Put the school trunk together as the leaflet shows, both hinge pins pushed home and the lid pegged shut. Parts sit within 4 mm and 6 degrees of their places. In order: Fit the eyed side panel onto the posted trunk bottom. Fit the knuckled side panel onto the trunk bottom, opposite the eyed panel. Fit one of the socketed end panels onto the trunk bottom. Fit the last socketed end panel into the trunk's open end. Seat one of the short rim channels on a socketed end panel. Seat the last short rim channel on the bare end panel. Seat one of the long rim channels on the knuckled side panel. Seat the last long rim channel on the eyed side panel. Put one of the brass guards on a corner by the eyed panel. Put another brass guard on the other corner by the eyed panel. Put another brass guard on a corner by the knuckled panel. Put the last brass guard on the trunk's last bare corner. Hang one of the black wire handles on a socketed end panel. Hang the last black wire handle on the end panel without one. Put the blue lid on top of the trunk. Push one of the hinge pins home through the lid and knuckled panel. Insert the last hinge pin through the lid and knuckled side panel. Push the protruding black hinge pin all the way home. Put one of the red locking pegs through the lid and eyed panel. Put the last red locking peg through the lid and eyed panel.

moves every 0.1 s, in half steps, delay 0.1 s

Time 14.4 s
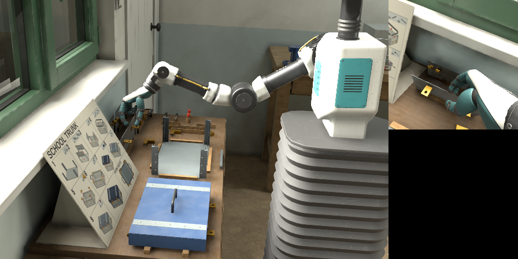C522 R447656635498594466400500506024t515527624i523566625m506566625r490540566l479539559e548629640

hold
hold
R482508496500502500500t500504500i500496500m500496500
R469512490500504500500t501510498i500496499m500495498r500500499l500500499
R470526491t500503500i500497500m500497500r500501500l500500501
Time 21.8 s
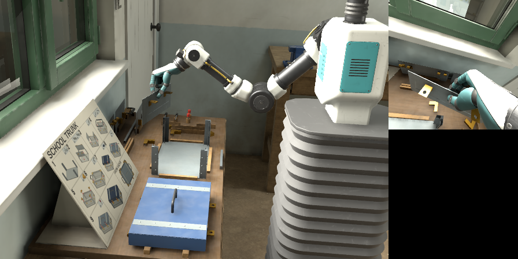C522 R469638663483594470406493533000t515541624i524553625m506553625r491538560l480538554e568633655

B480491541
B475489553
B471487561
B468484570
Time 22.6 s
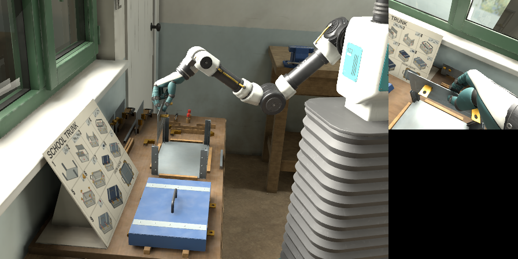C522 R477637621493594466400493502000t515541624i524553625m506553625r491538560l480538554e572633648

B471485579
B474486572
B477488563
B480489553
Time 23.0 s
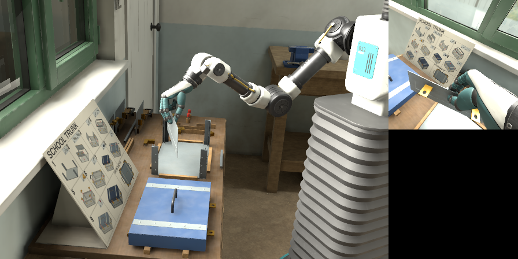C522 R488638596501594465402493480000t515541624i524553625m506553625r491538560l480538554e576633641

B484491542
B489493529
B494496516
hold
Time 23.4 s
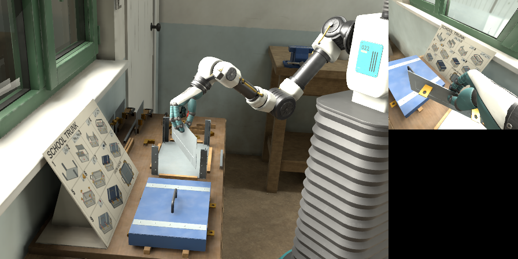C522 R497638581505594466406493467000t515541624i524553625m506553625r491538560l480538554e579633636

hold
hold
hold
hold
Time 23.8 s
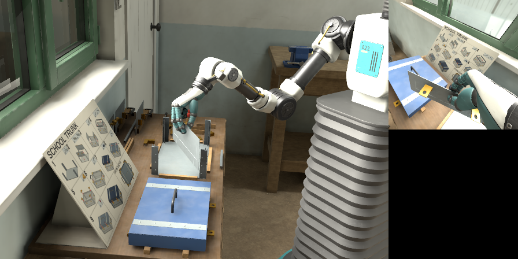C522 R498638579505594466406493466000t515541624i524553625m506553625r491538560l480538554e580633635

R509486524500508500500
R519476545500514500500
R531476571500522500500
R538486587500526500500
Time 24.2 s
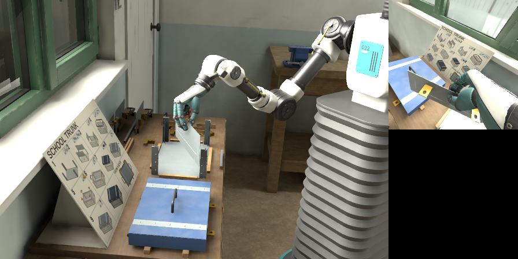C522 R501635585503594466404493472000t515541624i524553625m506553625r491538560l480538554e582636641

R541496596501526498500
R543500602503528499500
R542502599504528498500
R540502595504526498500
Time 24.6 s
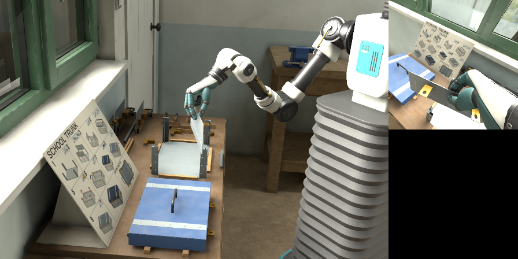C522 R508633601497594466401493488000t515541624i524553625m506553625r491538560l480538554e586641652

R534502585503524499500
R528504572503520499500
R521504553503516499500
R513502539503512499500
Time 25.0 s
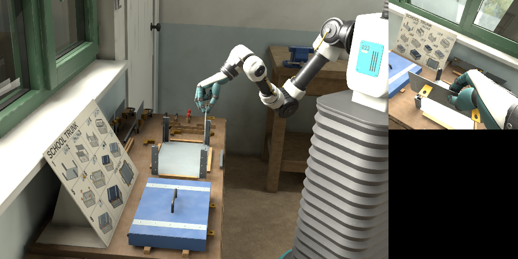C522 R516633618491595469400493505000t515541624i524553625m506553625r491538560l480538554e591643673

R507502523
R500502512501502498500
R497502505
hold
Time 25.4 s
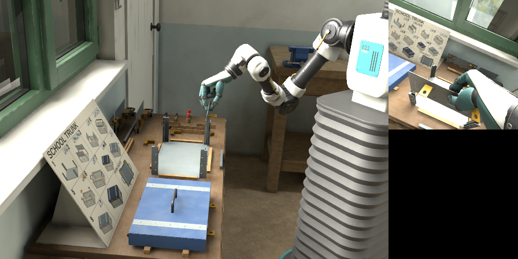C522 R518634622490595470401493509000t515541624i524553625m506553625r491538560l480538554e592642676

hold
hold
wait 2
R497500501
hold
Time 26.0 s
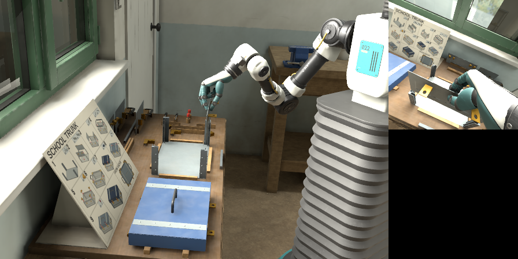C522 R518633622491595470401493509000t515541624i524553625m506553625r491538560l480538554e592642676

hold
hold
R496508502
R496514502502498501500
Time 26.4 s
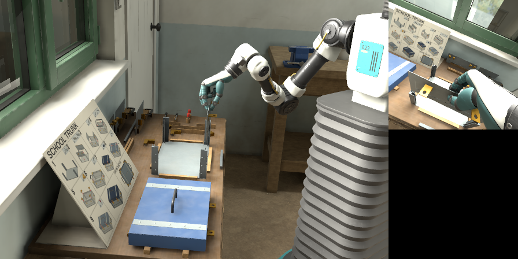C522 R518633622491595470401493509000t515541624i524553625m506553625r491538560l480538554e592642676

R499518502502496501500
R499518502502496501500
R496514502
R496514502
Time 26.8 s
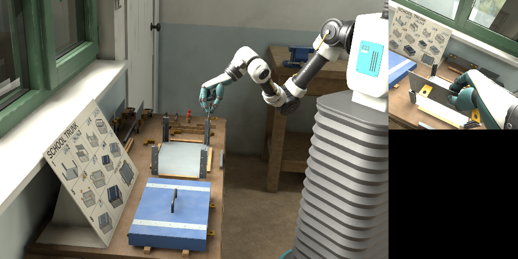C522 R519636622491595471401492507000t515541624i524553625m506553626r491538560l480538554e594643676

R496514502
R497516501
R495512497
R494508494
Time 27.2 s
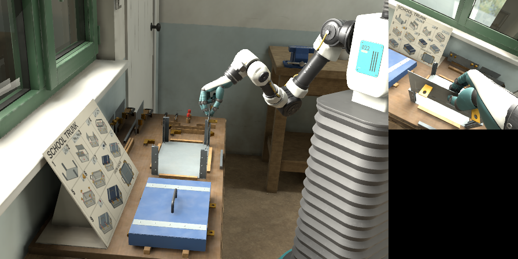C522 R519639622491595471401492507000t515541624i524553625m506553625r491538560l480538554e595644677

R496510500497498501500
R497514505493498500500
R497516508
R497516505496500500500
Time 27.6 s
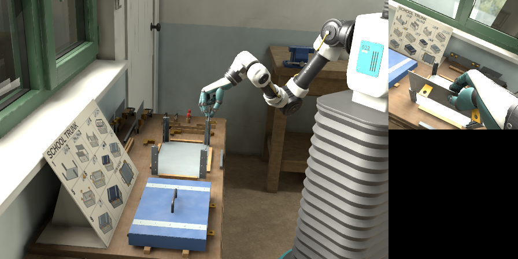C522 R519640622491594468401492507000t515541624i524553625m506553625r491538560l480538554e597643680

R496510502498500499500
hold
hold
hold
R496508500
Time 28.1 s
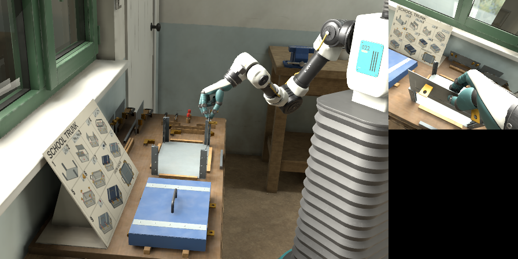C522 R519641622491594468401493507000t515541624i524553625m506553625r491538560l480538554e597643681

R497512501
R497516501
R496516500
R495516497
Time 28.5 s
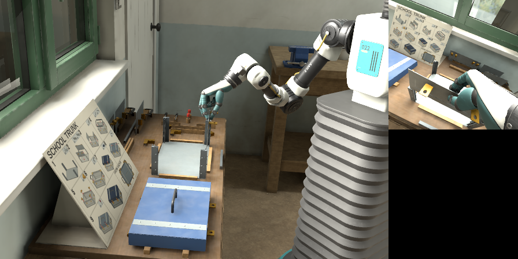C522 R519642623491594468401492507000t515541624i524553625m506553625r491538560l480538554e598643682

R495516497
R496500502500500500500
hold
hold
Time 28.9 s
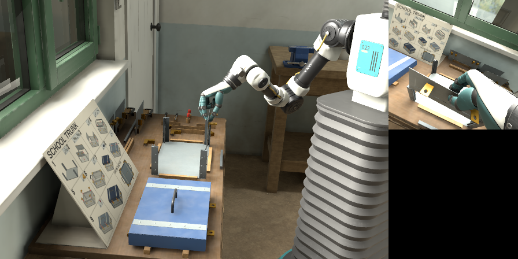C522 R519643623491594468401493507000t515541624i524553625m506553626r491538560l480538554e598643682

hold
R497502501
hold
hold
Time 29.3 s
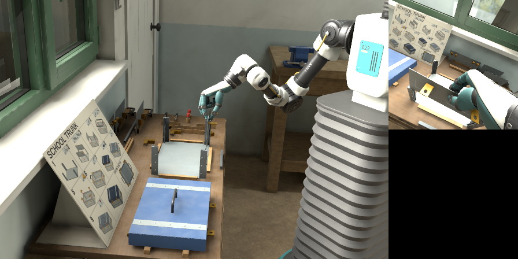C522 R519643623490594468401492507000t515541624i524553625m506553626r491538560l480538554e598643683

R496490502
R496472502
R496464502
R496466502
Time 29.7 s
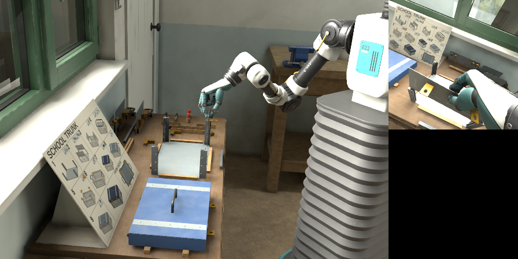C522 R519640623491594468401492507000t515541624i524553625m506553626r491538560l480538554e596642683

R496480502
R496490502
hold
hold
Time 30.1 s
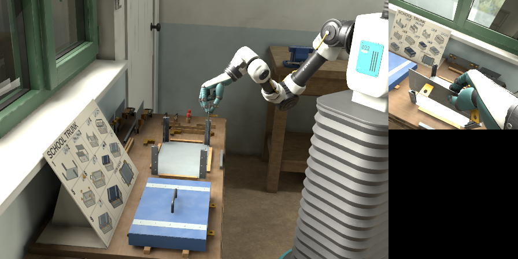C522 R519636623491594468401492507000t515541624i524553625m506553626r491538560l480538554e593641683

hold
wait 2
R495502504
hold
hold
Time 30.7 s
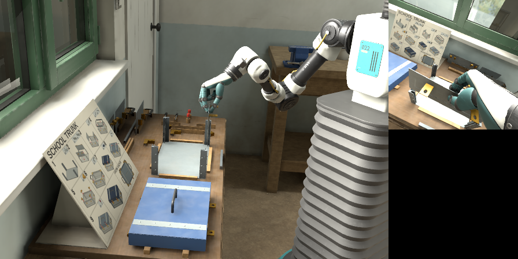C522 R518636623490594468401492507000t515541624i524553625m506553626r491538560l480538554e593640683

hold
R496500500506500499500
R497500498510500499500
R496498495514500500500
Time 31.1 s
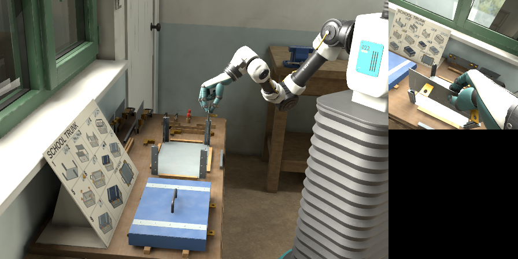C522 R518636623491595469401493507000t515541624i524553625m506553626r491538560l480538554e593641682

R496498495515502498500
R496498495515502498500
R496500495514500500500
R497506498510500499500
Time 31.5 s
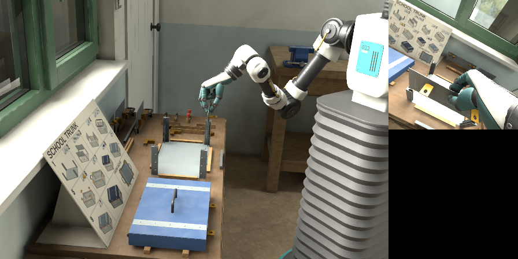C522 R518635622491597479401493507000t515541624i524553625m506553626r491538560l480538554e593644669

R497510501
R496514502
R496514502
R494514501
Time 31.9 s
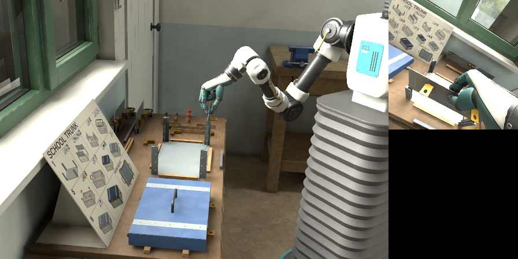C522 R519637622492598482401493507000t515541624i524553625m506553626r491538560l480538554e594645664

R494516501
R495514497
R496510495
R497508498497500501500
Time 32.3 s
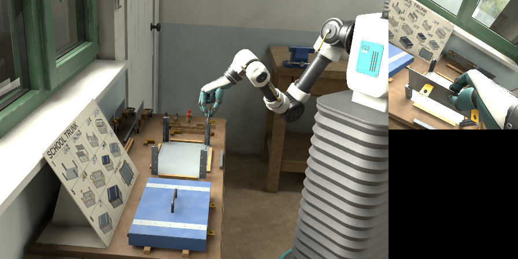C522 R519639621492598482401493507000t515541624i524553625m506553626r491538560l480538554e595646665

R497512505493500500500
R496514510
R496514507496498500500
R495510504
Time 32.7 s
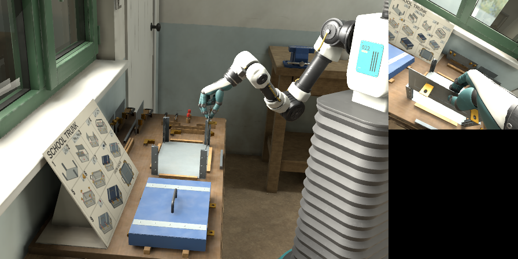C522 R519641622492597479401493507000t515541624i524553625m506553626r491538560l480538554e597646669

hold
hold
hold
R496520502
